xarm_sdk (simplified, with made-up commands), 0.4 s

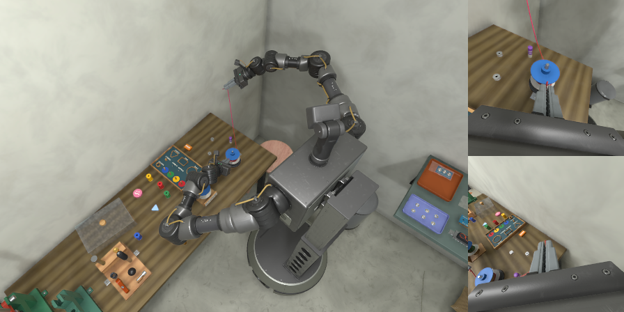R 745 -159 279, 47 69 -55, 83 -55 1, 3. L 465 100 113, 29 -73 -61, -93 -37 0, 3. Base. Camera -152 558 1392, 41 -34 -85, -68 -74 -3
right.set_servo_cartesian([744.5, -159.1, 278.7, 179.1, -56.4, 57.1])
right.set_gripper_position(21)
left.set_servo_cartesian([464.8, 99.8, 113.4, 179.8, -52.1, -68.3])
left.set_gripper_position(23)
base.move(0.0, 0.0, 0.0)

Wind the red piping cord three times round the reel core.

right.set_servo_cartesian([745.3, -126.9, 249.1, 179.4, -56.1, 58.5])
right.set_gripper_position(46)
left.set_servo_cartesian([552.0, 76.9, 112.9, 179.7, -52.1, -68.2])
left.set_gripper_position(48)
